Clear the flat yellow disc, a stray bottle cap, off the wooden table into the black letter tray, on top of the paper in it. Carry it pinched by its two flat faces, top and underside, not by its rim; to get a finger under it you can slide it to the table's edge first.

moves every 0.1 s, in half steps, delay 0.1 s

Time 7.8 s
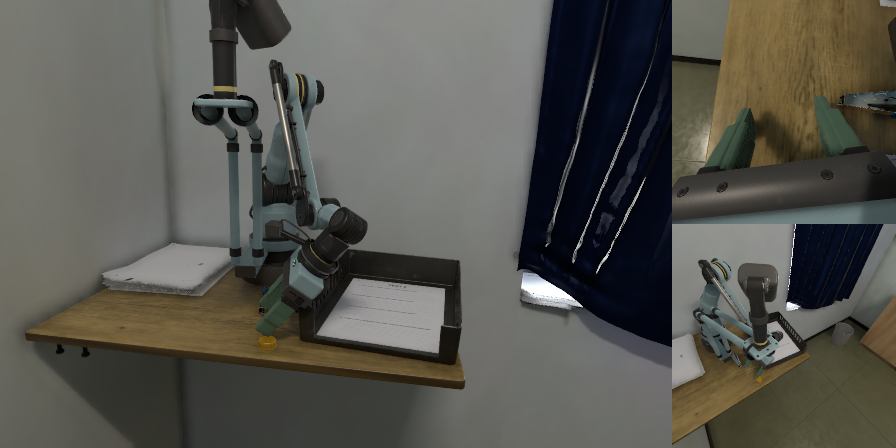C513 R470581425437577510491480597063

R514500457515482507500
R512500463513486506500
R510502469510488503500
R506502479506492502500
R504502488504494501500
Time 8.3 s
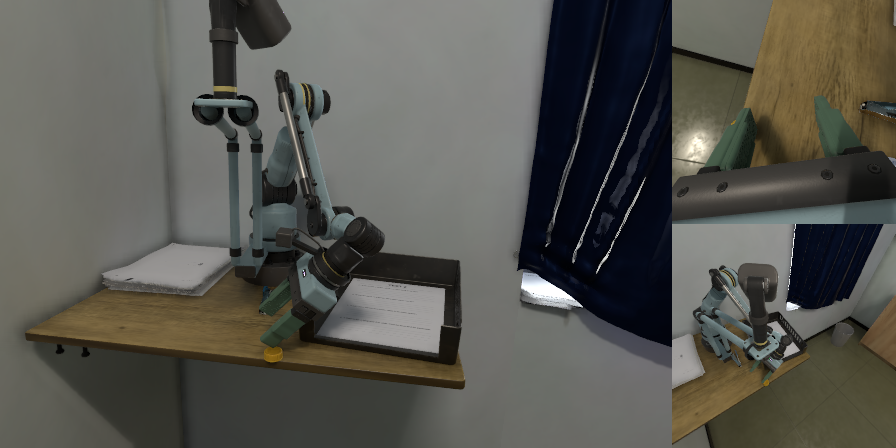C513 R473580416431572510481469593063

R501496496
R500488497503498500500
R502488491506496499500
R504492483510490500500
R503496471514484501500
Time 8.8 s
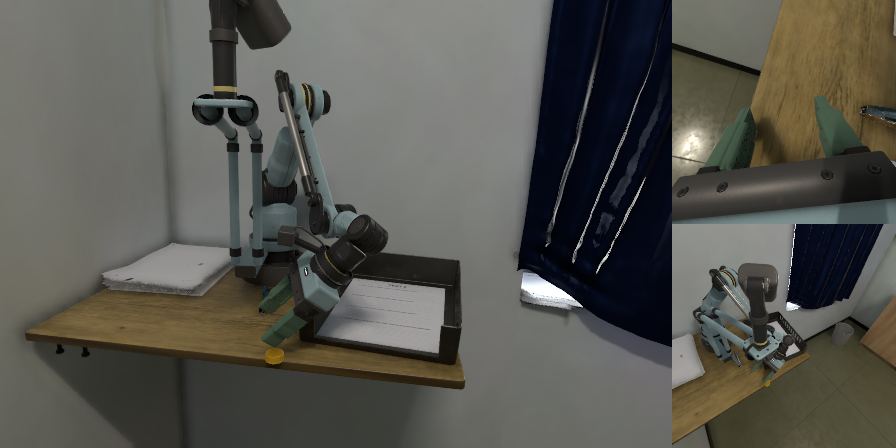C513 R473578414431572510478466591063

R502494466516482503500
R504494467514482501500
R503496477512486502500
R502500488507492501500
R501500496
